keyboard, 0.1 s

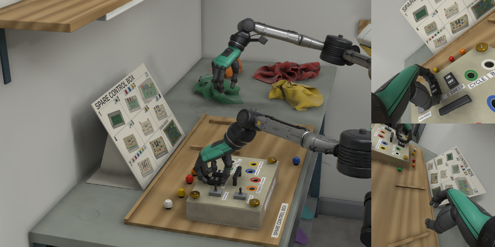R 131 713 2038, 0 100 1, -77 1 -63, 37, tips 15 21 124, 23 72 125, 6 73 125, -10 40 66, -21 39 60. L 66 808 1535, 0 100 2, 96 0 -29, 34, tips 15 -22 124, 24 -71 125, 7 -71 125, -10 -43 56, -22 -42 51. Base. Camera 898, -1 38 92, 100 2 0

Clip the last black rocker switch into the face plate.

L> x15 thumb 0 4 1 index 0 -3 0 middle 0 -3 0
